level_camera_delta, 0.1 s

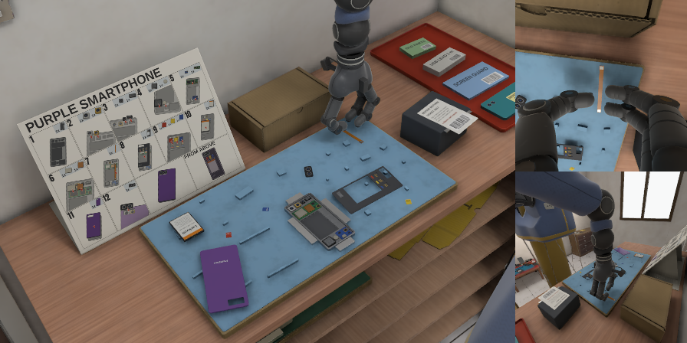R 143 989 1201, 0 100 -1, 78 1 63, 15, tips 0 -22 158, 15 15 159, -15 16 159. Camera 1034, -5 68 73, 100 8 0

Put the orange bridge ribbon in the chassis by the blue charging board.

R499503499500500500489t500505498i500496499m500496499
